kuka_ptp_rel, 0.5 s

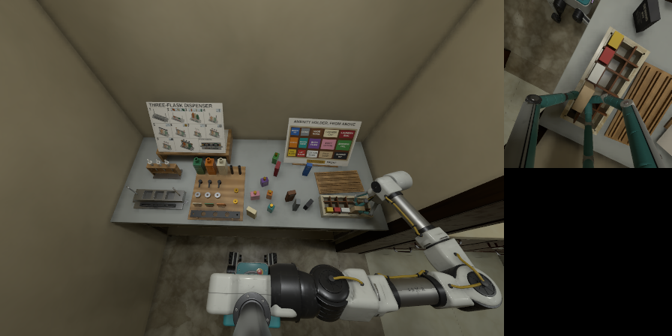R joints 62 92 -73 109 90 -79 18, 402 -564 108, -2 6 -100, 100 -1 -2, 14, tips 0 -27 199, 5 4 199, -5 4 199. Torso joints 411. Base. Camera 51 -10 1100, 50 2 -87, 3 -100 -1

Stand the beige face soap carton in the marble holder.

PTP_REL {A1 -0.46, A2 -0.47, A3 -0.26, A4 -0.14, A5 -1.31, A6 0.32, A7 0.52}
GRIP(0.0)
